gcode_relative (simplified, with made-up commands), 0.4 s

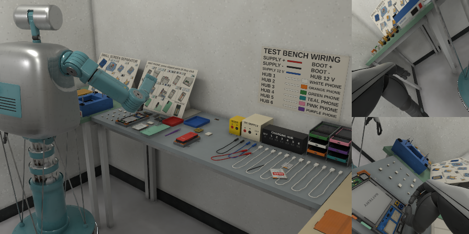R 490 -269 835, -1 -1 -100, 31 95 -2, 2, tips 18 34 107, 19 57 108, 7 45 65. L 80 305 720, 0 0 -100, -100 -1 0, 96, tips 15 12 123, 21 -106 124, 4 -106 125. Base. Camera -1157 -1361 1543, 83 42 -36, 45 -89 -1

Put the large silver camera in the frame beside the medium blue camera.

T1 G91 G1 X1.1 Y-2.9 Z-7.5 A-0.1 B0.2 C0.2 S0.2
